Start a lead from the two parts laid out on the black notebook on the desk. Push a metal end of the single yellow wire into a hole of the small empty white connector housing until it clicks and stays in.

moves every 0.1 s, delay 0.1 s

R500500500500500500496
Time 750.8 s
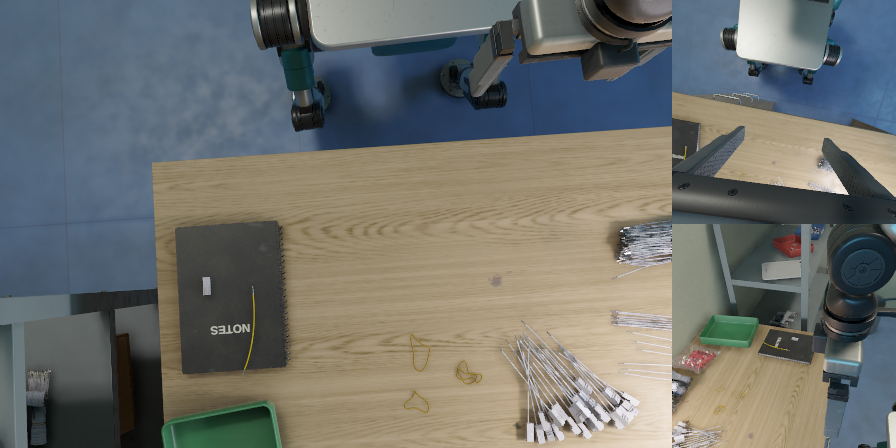C585 R553662306500600500599500511128e536539375

R496501497
R491503492499500500488
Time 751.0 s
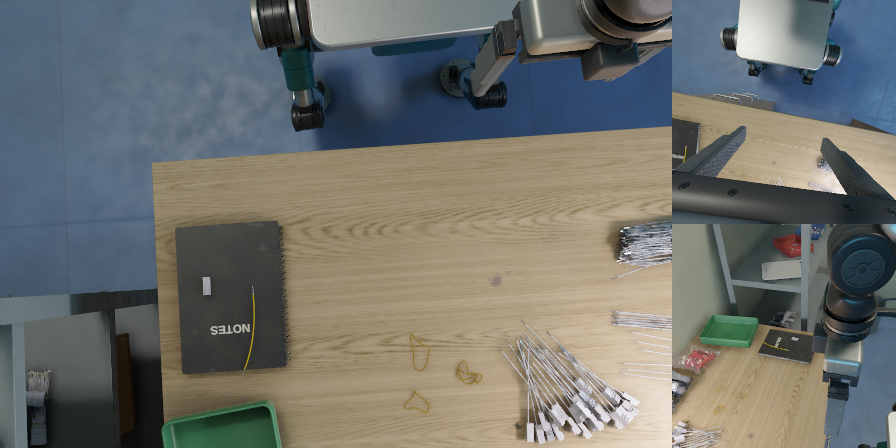C585 R553662306500600500599500511124e536539375

R479508482497501500500
R466513471495502500487
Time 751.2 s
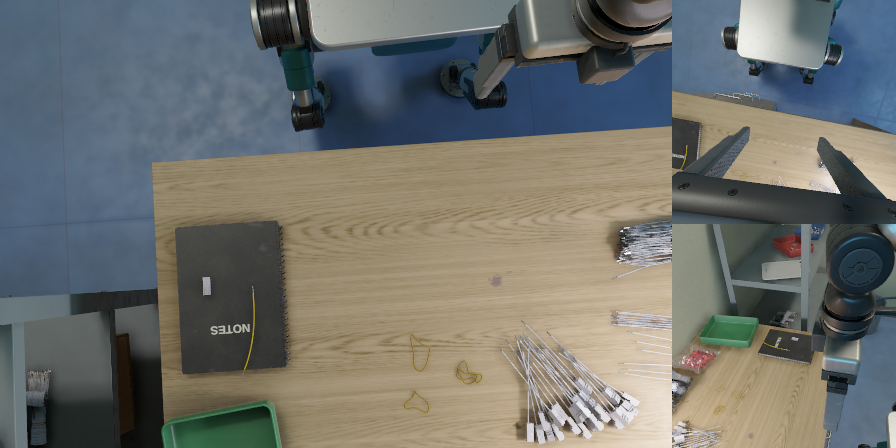C585 R551663304500600499599500511112e536539374

R455517462493503500500
R448520456492503500486
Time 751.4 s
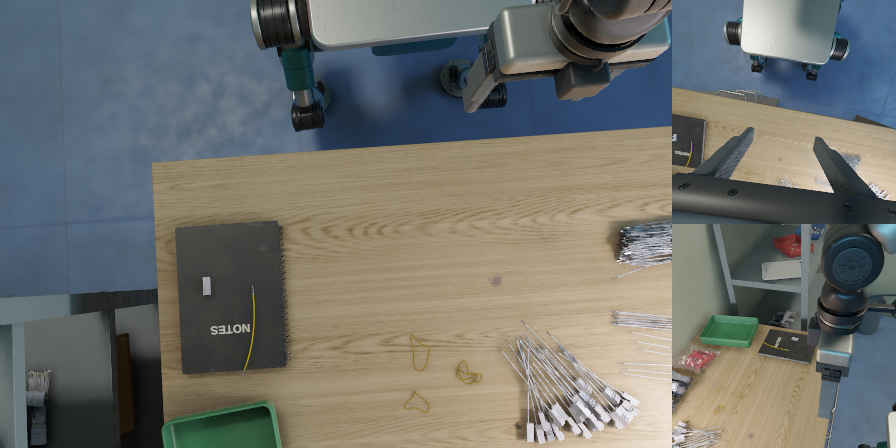C585 R545666299500600496600500510099e534541371

R445522453491503500500
R444524452491503500484
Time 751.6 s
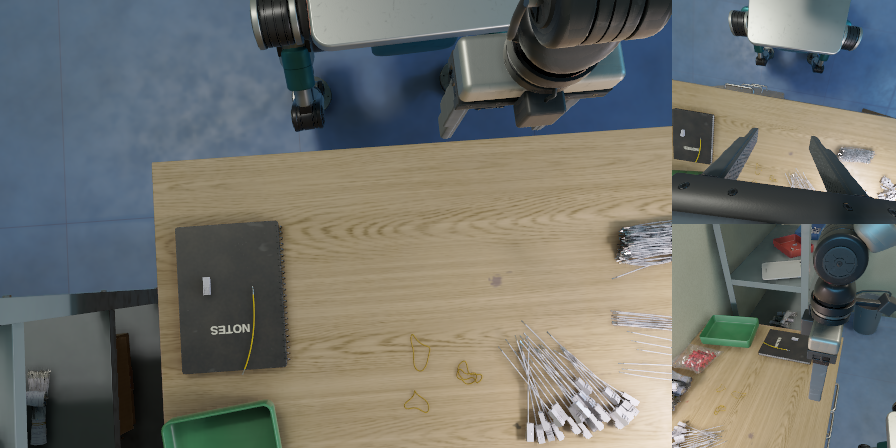C585 R536669292500600492600501508085e532543366

R444524452491503500500
R444525453490503500484
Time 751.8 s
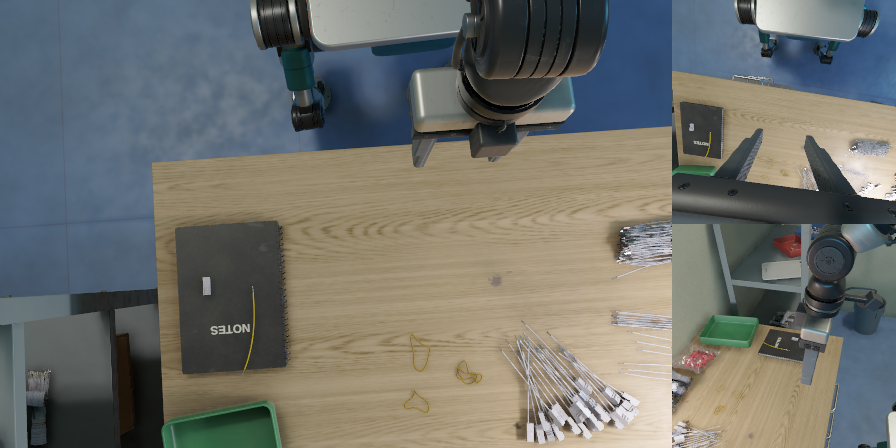C585 R528673284500599487600501506069e528546362

R444526453490504500500
R444528453489504500482
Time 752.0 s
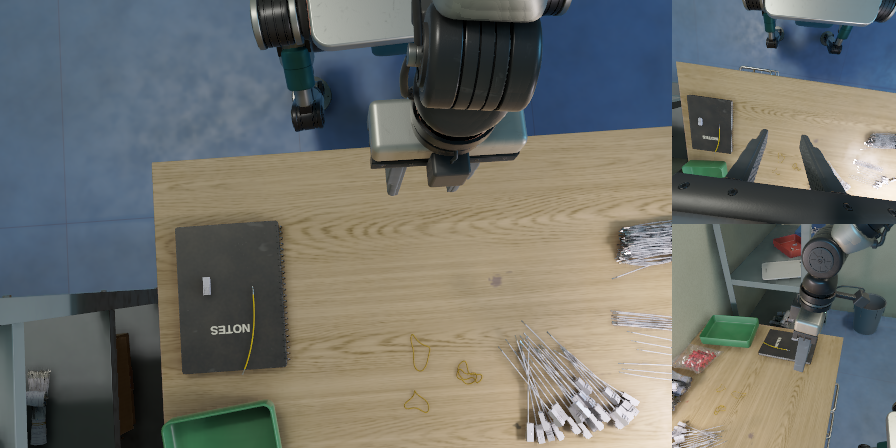C585 R519677277500598482600501505053e524550357

R444529453489504500500
R445531454488504500485
